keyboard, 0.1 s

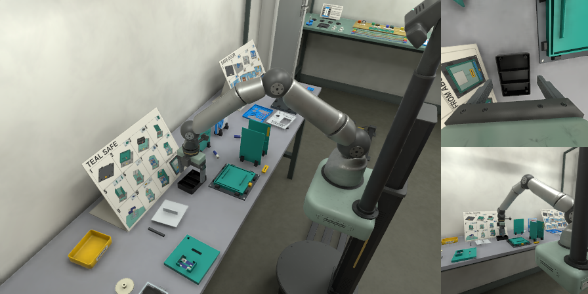R -91 934 1023, 0 100 0, 84 0 -54, 97. Camera 989, 2 61 79, 100 -3 0

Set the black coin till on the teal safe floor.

> f9
